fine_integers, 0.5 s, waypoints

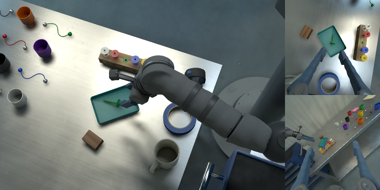R 334 -562 1127, 87 36 -35, 22 -90 -37, 124. L 642 -144 989, 28 -32 -91, -75 -66 0, 43. Camera 745 282 2090, -12 -34 -93, -87 49 -7
33364,-56202,112727,-22694,207,-14478,12400,64155,-14428,98939,26499,-11911,5847,4323

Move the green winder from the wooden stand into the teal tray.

done
